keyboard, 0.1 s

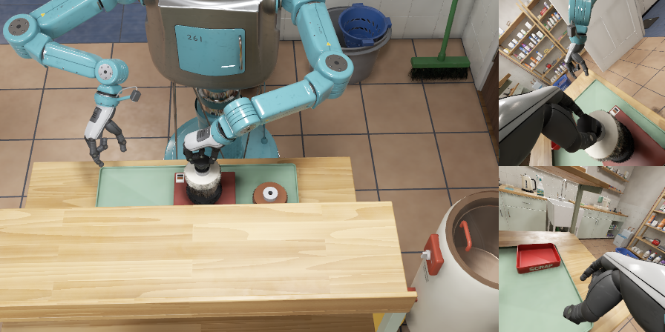R -352 1434 1028, 29 91 -31, -74 0 -68, 37, tips 15 11 124, 15 83 125, 6 44 74. L -107 1380 976, 1 100 0, 100 -1 -1, 19, tips 16 -23 124, 15 -70 125, 7 -43 66. Base. Camera 1572, 1 82 57, 100 -1 0

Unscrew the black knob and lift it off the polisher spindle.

L> a1 q10 x15 thumb 0 2 1 index 0 -2 1 middle 0 0 -1
